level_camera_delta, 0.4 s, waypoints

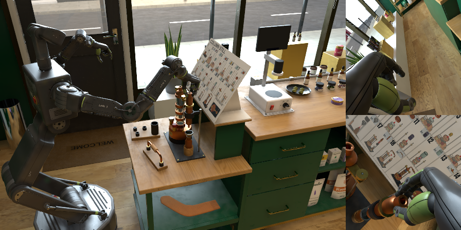R 82 687 1395, 4 100 -1, 81 -2 59, 15, tips 16 29 125, 25 59 126, 7 59 125, -10 43 56, -22 42 51. L -453 691 1935, 16 98 8, -89 18 -42, 31, tips 15 -15 124, 15 -78 125, 6 -43 74, -10 -40 66, -21 -39 59. Base. Camera 1074, 0 50 86, 100 1 0

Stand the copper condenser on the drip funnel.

R500528499500500500485t503522493i497486495m499491496r499500500l501499500 L500500500t500500500i500499500m500500499r500500500l500500500 B500500500
